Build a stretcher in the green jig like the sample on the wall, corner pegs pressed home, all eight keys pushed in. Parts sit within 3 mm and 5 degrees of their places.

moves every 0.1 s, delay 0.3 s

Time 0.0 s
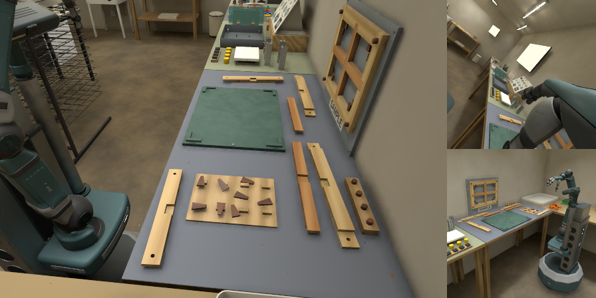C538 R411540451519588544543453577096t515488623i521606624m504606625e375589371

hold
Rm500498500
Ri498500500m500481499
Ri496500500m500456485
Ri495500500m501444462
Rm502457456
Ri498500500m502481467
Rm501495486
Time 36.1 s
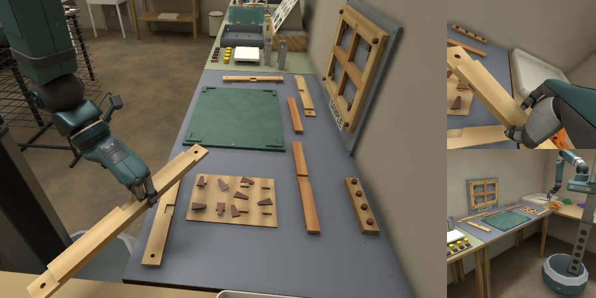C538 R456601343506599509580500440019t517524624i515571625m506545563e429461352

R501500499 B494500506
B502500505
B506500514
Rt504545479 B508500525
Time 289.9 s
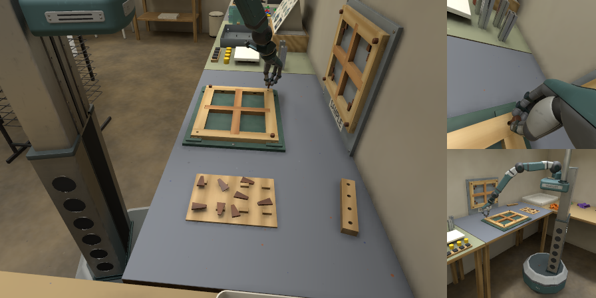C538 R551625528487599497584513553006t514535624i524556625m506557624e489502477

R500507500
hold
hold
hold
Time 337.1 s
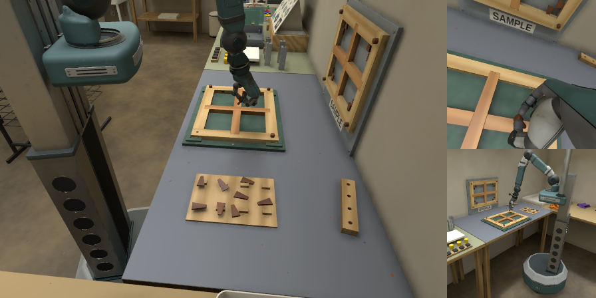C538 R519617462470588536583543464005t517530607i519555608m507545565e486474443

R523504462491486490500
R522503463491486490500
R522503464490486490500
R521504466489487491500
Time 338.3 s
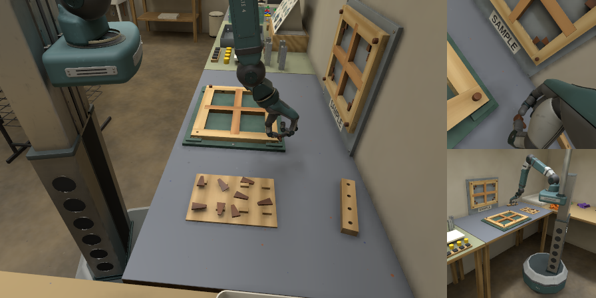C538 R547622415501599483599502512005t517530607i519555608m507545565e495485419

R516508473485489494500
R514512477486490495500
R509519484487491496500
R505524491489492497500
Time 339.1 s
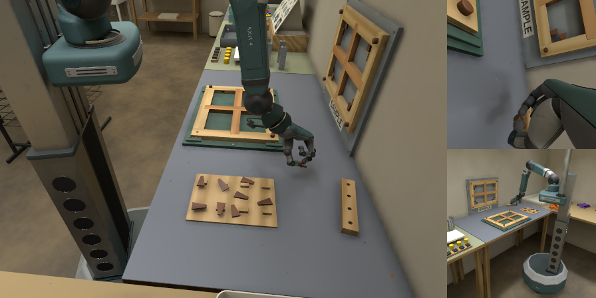C538 R559632395522584451591500542005t517530607i519555608m507545565e501501411

hold
hold
R501504500
R501508499
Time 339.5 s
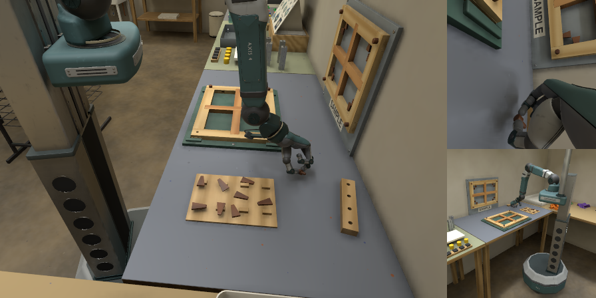C538 R559636395526581448589501545005t517530607i519555608m507545565e501505411

R501508499
R501506500
R501505500
R500505500
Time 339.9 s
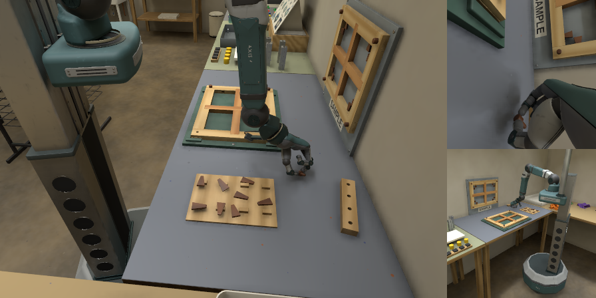C538 R559638395526581448589501545005t517530607i519555608m507545565e502507411

hold
hold
hold
Rt500501499i500498499
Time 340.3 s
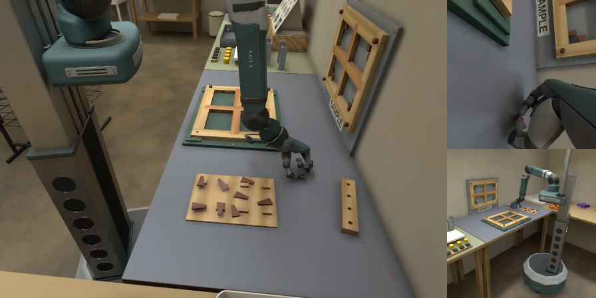C538 R559640395526581448589500545005t517530607i519555609m507545565e502509410

Rt501500500i500499500
Rt500498500i500502500
Rt500495501i500504500
Rt499490501i499513499m500499502
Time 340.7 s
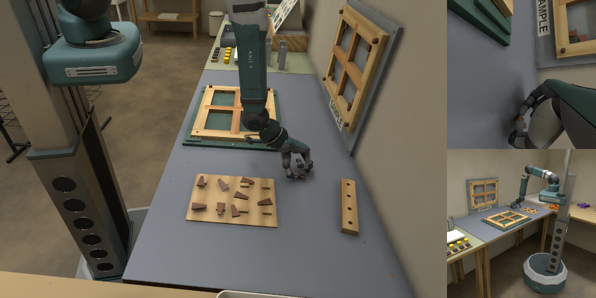C538 R559640395526581448589500545005t517530607i519556609m507545565e502509411

Rt500495500m500499505
Rt500501499i499507499m500499507
Rm500500506
Rm499500504
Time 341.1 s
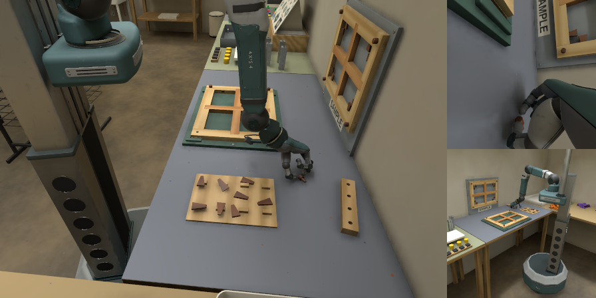C538 R559640395526581448589501545015t517523608i518563608m507544566e502509411

Rm499500503
hold
Rm500500501
hold
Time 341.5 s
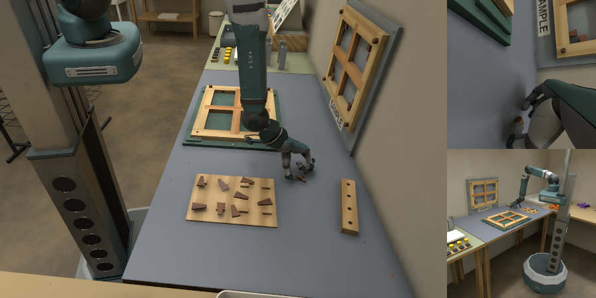C538 R559640395526581448589501545014t517526607i518568608m506543574e502509411

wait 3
R500500498498499498500
R500500496495497496500
R499500495493496496500
R499501495493496497500
R499502496495497498500
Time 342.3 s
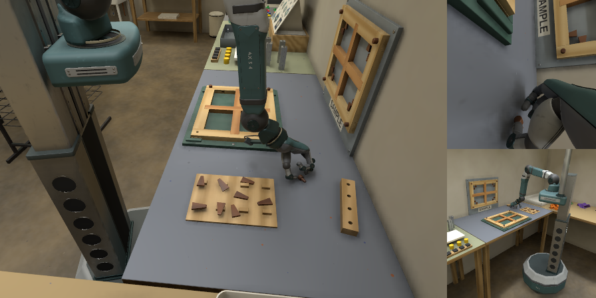C538 R559640394529579446588500547014t517526607i518568608m506543574e503510410

R500503498
hold
R500501500500500499500
hold
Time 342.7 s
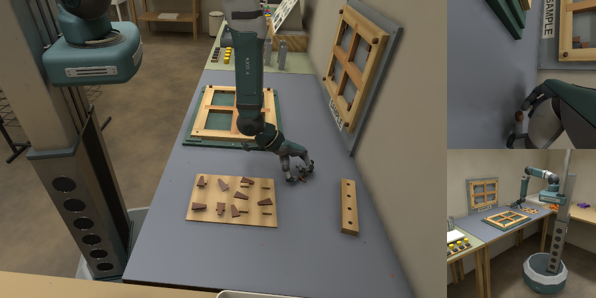C538 R559641393534574442586501550014t517526607i518568608m506543574e503512409

hold
Rt501505500i500495500
hold
Ri500495500
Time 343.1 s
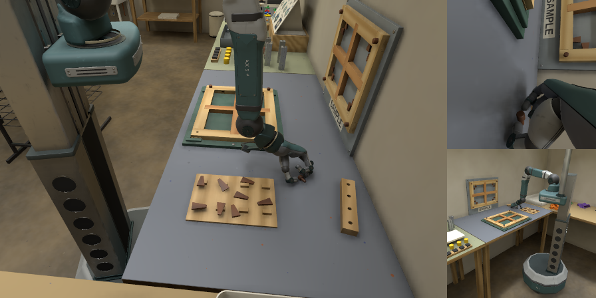C538 R559641393534574441586500550014t517526607i518568608m506543574e503513409

Ri500495500
Ri501495500
Rt500501500i501495500
Rt500503500i501495500
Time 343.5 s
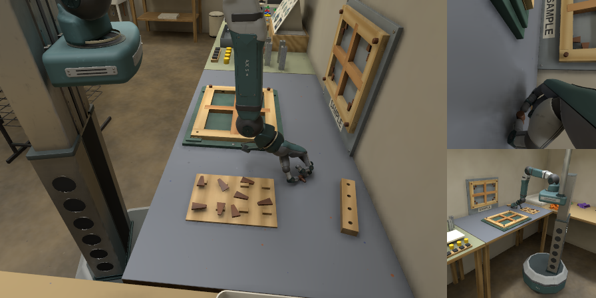C538 R559641393534574441586500550006t518531607i518562608m506543574e503513409

Rt500501500i500499500
Rt500501499i500498499
Rt500503497i500496497m500500497
Rt501504497
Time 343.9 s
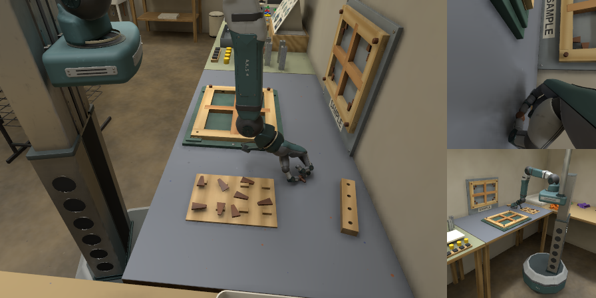C538 R559641393534574441586500550003t518532607i519558609m506543574e503513409

Rt501505498i501494498m500500497
Rm500500497
Ri501494497m500500497
Rm500500497
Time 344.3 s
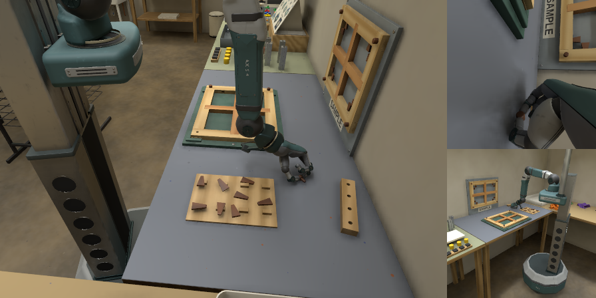C538 R559641393534574441586500550003t518533606i518558608m506543571e503513409

hold
Rm500500497
hold
hold
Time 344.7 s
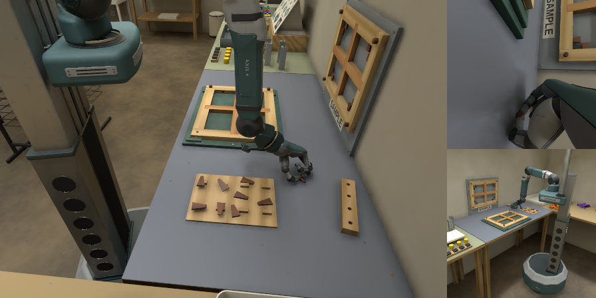C538 R559641393534574441586500550003t518533607i518558608m506543568e503513409

Rm500501497
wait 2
R500496500
R500492500
R500490500
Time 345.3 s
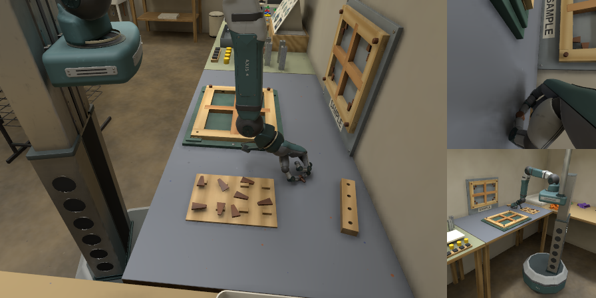C538 R559641393534574441586500550003t518533606i518558608m506544563e503513409

R500490500
R500490500
R500492500
R500494500
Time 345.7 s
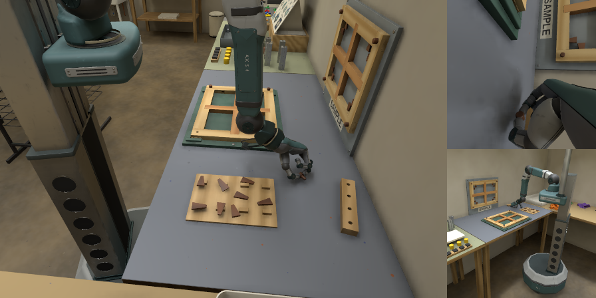C538 R559638393534574441586500550003t518533607i518558608m506544563e502510410

hold
hold
hold
R500489500499499503500
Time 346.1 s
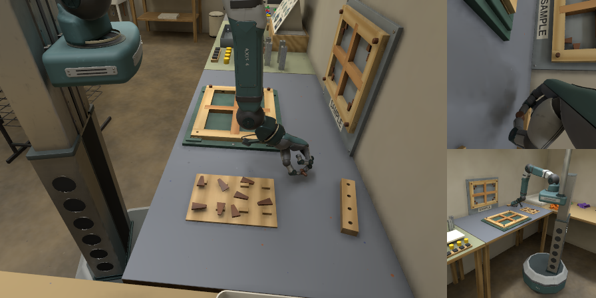C538 R559635393534574442586500550003t518533607i518558608m506544563e502507410

R499478501499498506500
R493473504498496510500
R487476507497494514500
R483483510497493516500
R481490511497492517500
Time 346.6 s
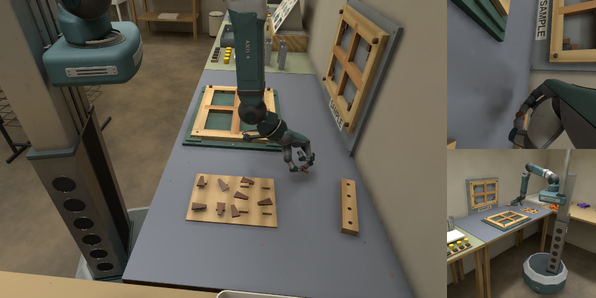C538 R559629393531575441585505552003t518533607i518558608m506544563e499497411

R479493512497491517500
R479494513497491517500
R479494513498491517500
R479494513498490517500
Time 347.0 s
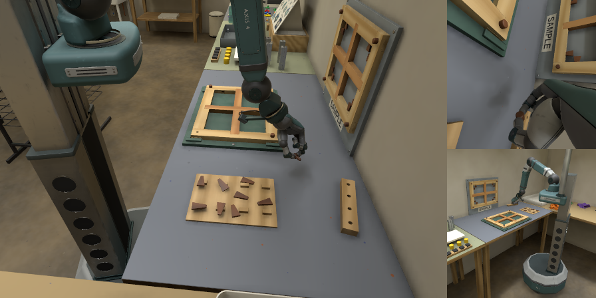C538 R551622398520578441575527561003t518533607i518558608m506544563e495486414

R480494513498490516500
R480494512498490516500
R480494512499490516500
R479494513499489516500t499504498m500501499
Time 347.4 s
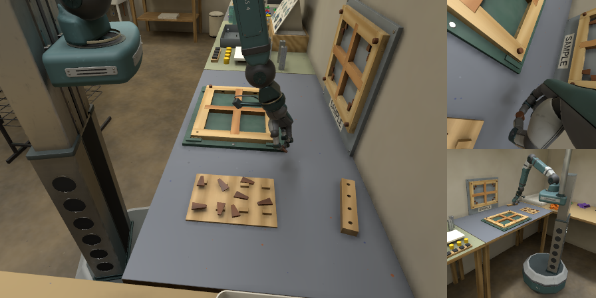C538 R543620403510580441559543568003t518533607i518558608m506544563e493481417

R480494513499489516500
R480495513499489516500
R479496513500489516500
R479497512500489515500
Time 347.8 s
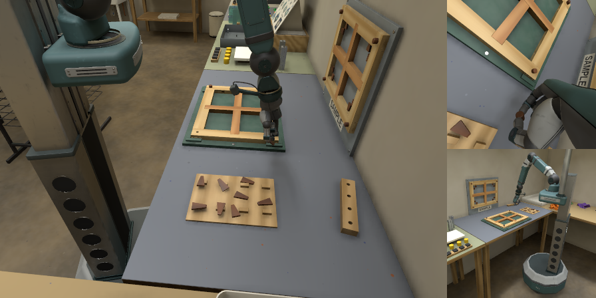C538 R532617409500580441533556576003t518533607i518558608m506545563e490477421

R479498512500489515500
R479498513500489515500
R480499513500489515500
R479500513501489515500
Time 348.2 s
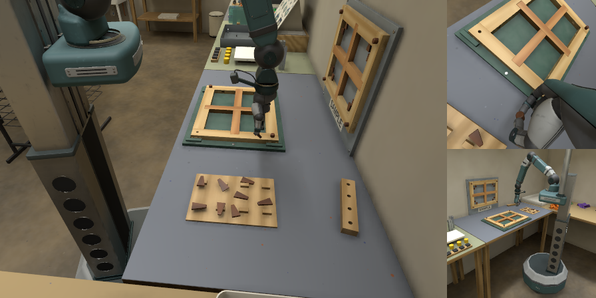C538 R525616414493580440510560579003t518533607i518558608m506545562e490477424

R479501512501488515500
R479501512501488515500
R478502512501488515500
R478503512501488515500
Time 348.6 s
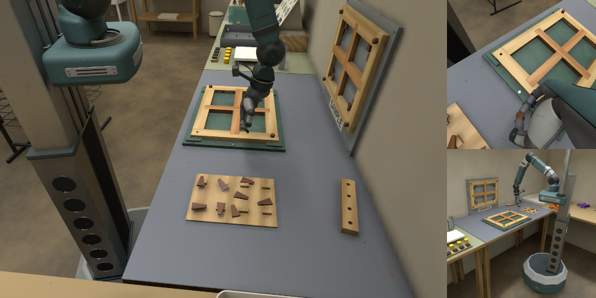C538 R514615421485578439480558579003t518533607i518558608m506545562e492480429

R479504512501488515500
R479504512501489515500
R479504512501489515500
R479504512501488515500
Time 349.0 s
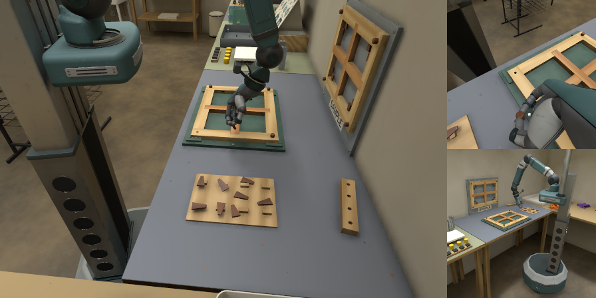C538 R505616427479576438454548574003t518533607i518558608m506545562e495485435

R478505512501488515500
R479505512501488515500
R479504512501488514500
R479504512501488514500
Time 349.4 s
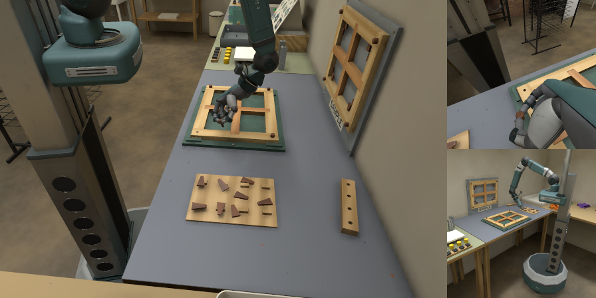C538 R496617432474572436432534565003t517533607i518558608m506545562e497492443

R479504511501488515500
R479505511501488515500
R480505511500488514500
R481507511500489514500
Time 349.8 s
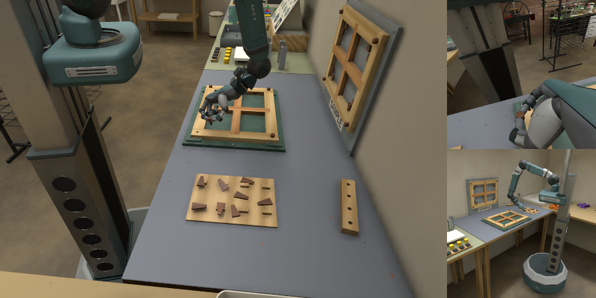C538 R487619438471568432416517552003t517533607i518558608m506545562e497500452

R486512508500492510500
R491517504500495506500
R496518502500498503500
R499515500
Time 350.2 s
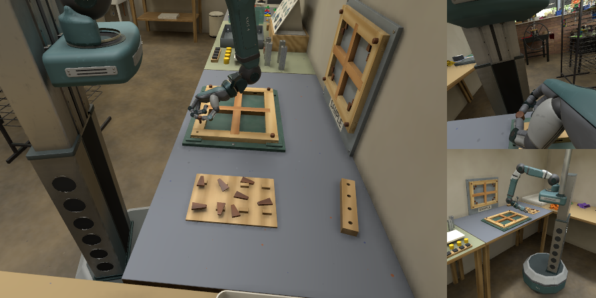C538 R478622443470562427407498537003t517533607i518558608m506545562e496509462

R500508500500500500500
hold
hold
hold
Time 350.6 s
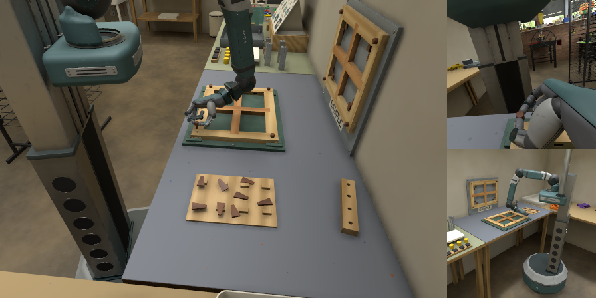C538 R477628443470561426406494534003t517533607i518558608m506545562e497516463

hold
R500503499
R501507499
R501509500
R500508500
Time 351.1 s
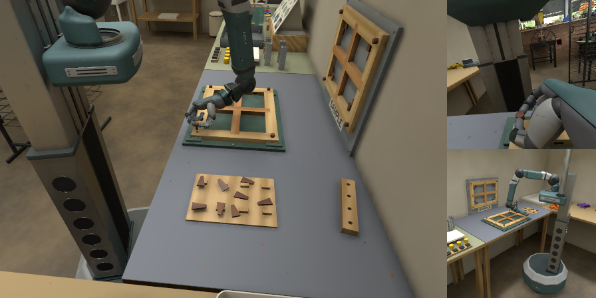C538 R477629443470561427406494534003t517533607i518558608m506545562e497517463

hold
hold
hold
R501502499
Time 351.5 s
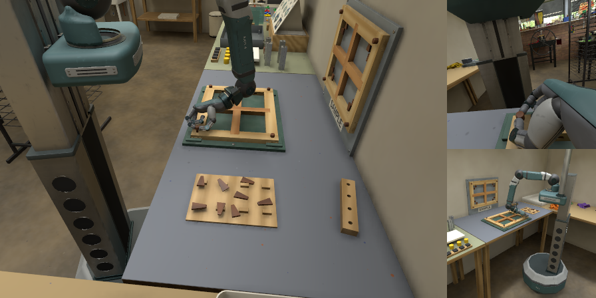C538 R477632443470561426406494534003t518533606i518558608m506545562e497519463

R501503499
R500503499500500500500
R500503499
R500503500
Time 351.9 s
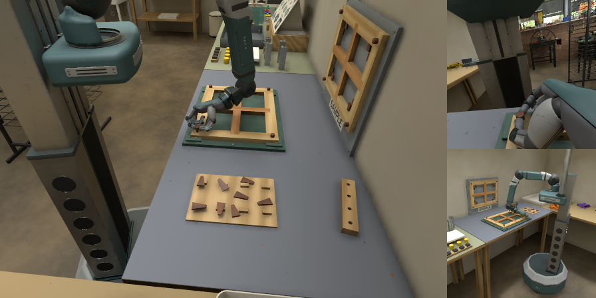C538 R477632443470561427406494534003t518533606i518558608m506545562e497520463

hold
hold
hold
Rt500502500i501497499
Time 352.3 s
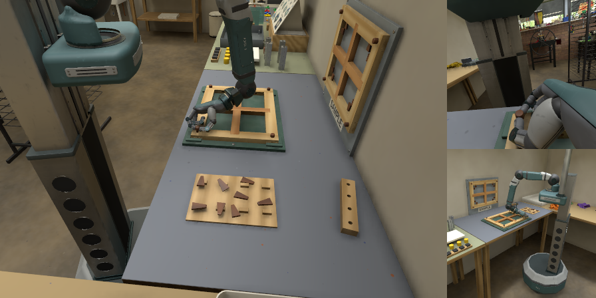C538 R477633443470561427406494534003t518533606i518557607m506545562e497520463

Rt499500500i500499500
Rt500498500i500502500
Rt500496500i499504500
Rt500491501i499509500m500499503
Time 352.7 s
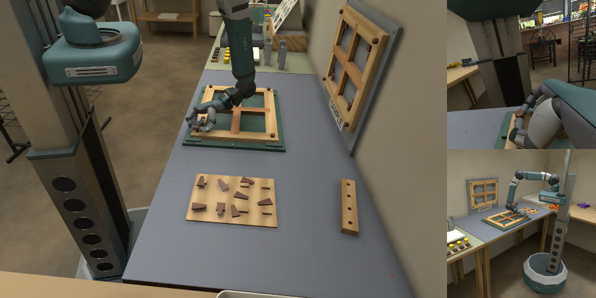C538 R477633443470561427406494534003t518533606i519558608m506545562e497520463

Rt499492501i499509500m500499506
Rt499497500i499506500
Rm500500506
Rm500500506
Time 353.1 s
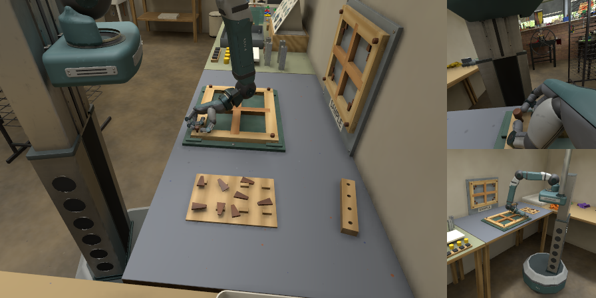C538 R477633443470561427406494534015t518525607i518566608m506544565e497521463

hold
Rm500499504
R500499499
R500498499m500500501
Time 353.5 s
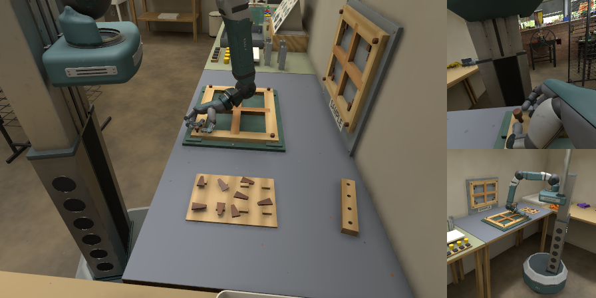C538 R477633443470561427406494534015t517526607i517568608m506544572e497521463

hold
R500500500
hold
hold
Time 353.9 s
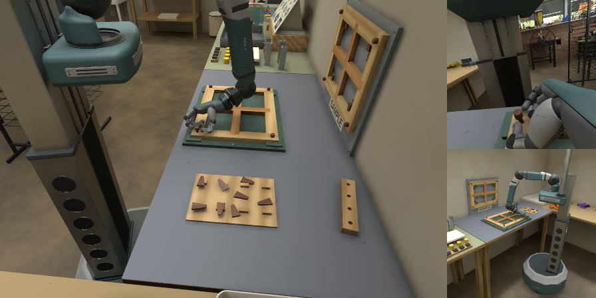C538 R477633443470561427406494534015t517526607i517568608m506544574e497520463

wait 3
R500496500e500496500
R500489500e500489500
R500482500e500482500
R500476499e500477500
R500474499e500475499
R500479500e500479500
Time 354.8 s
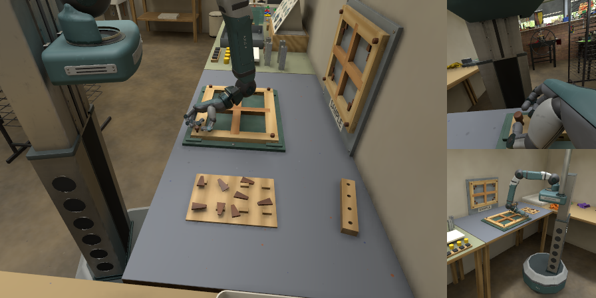C538 R477629443470561427406494534015t517526607i517568608m506544574e497516463

R500481500e500482500
R500482500e500483500
R500484500e501484499
R500483500e500483500
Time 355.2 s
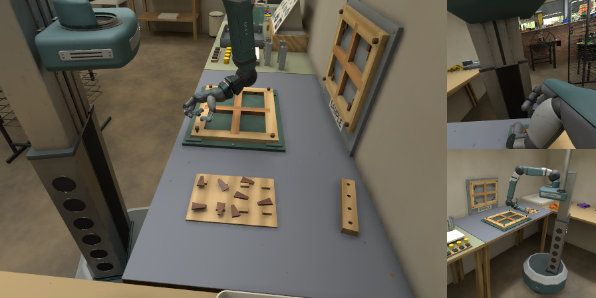C538 R477620443470561427406494534015t517526607i517568608m506544574e497506463

R500482500e500482500
R500483500e500483500
R500483499e500484500
R500485499e501485499
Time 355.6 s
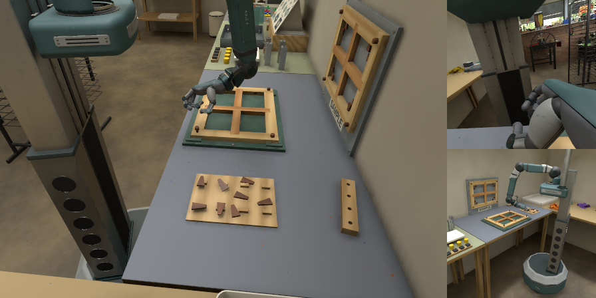C538 R477612443470561427406494534015t517526607i517568608m506544574e497499463

R500486500e501487500
R500491500e501490500
hold
hold
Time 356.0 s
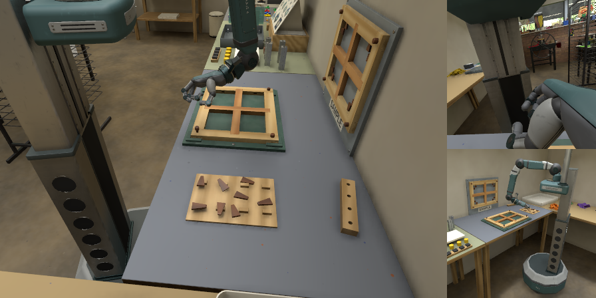C538 R477605443470561427406494534015t517526607i517568608m506544574e497492463

hold
hold
R500499500
Rt500500501i500500502
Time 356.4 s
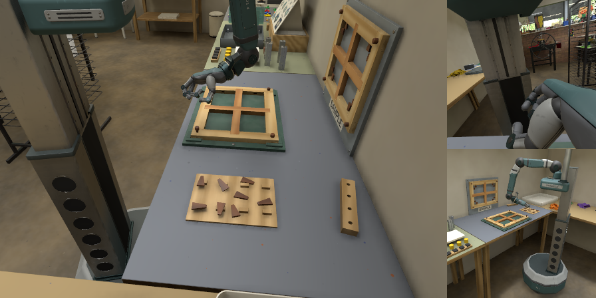C538 R477604443470561427406494534015t517526607i517568608m506544574e497491463

Rt501495508i499507510m499500510
Rt502482516i501521517m499507530
Rt501470516i502532514m499535547
Rt499469509i506528506m500555540
Rt498478501i505513500m501551521
Rt497489498i505506499m501534504
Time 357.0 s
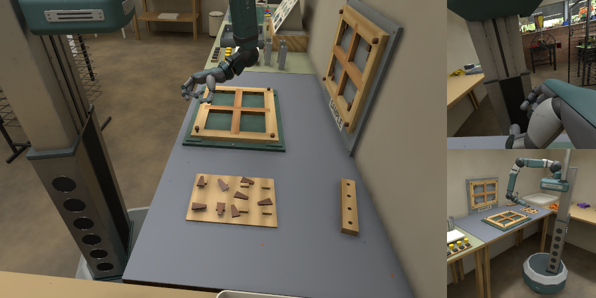C538 R477604443470561427406494534033t518516619i517583622m505545594e497491463

Rm501515500
hold
hold
hold
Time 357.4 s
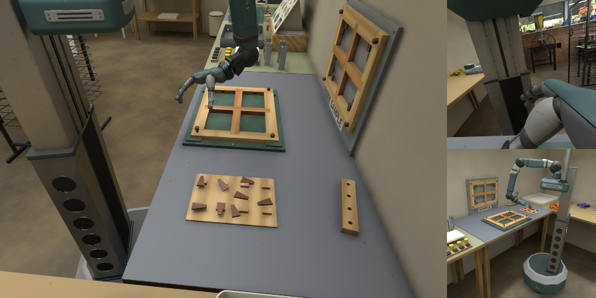C538 R477604443470561427406494534096t516489623i523605624m506602626e497491463

R501501500497503493500t500516501i500489501m500490499
R501502500495507485500t500518501i500488501m500489499
R501502500494510479500t500516501i500487500m500489499
R501502501493512477500t500513500i500489500m500488500
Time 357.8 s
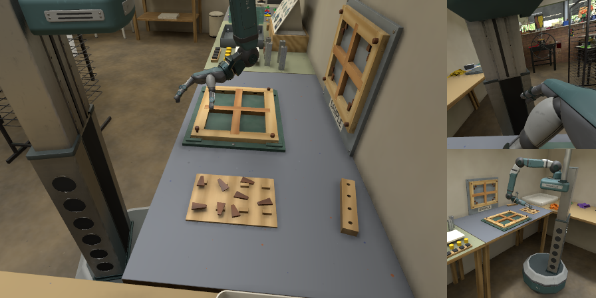C538 R477604443471561426407498536096t515491623i524603625m506604626e497490463

R502503501493514477500t500514500i500488500m500487500
R503503501494516477500t500513500i500487500m500488500
R503503500495517477500t500511500i500488500m500488500
R502502499497518478500t500509500i500488500m500488500
